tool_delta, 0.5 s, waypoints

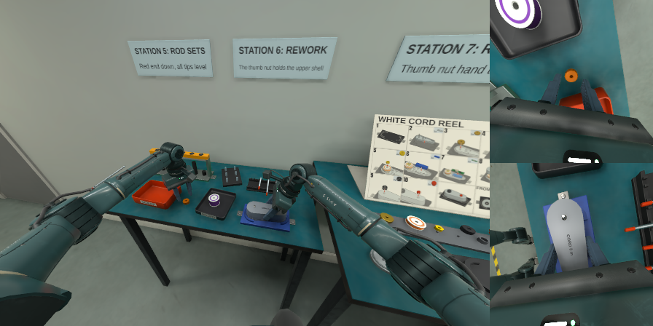R 86 486 417, -43 90 8, 19 0 98, 52. L -253 487 499, 0 100 0, -75 0 -66, 39. Base. Camera 530, 0 55 84, 100 0 0

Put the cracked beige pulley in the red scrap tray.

R503500495500500500499 B500500500
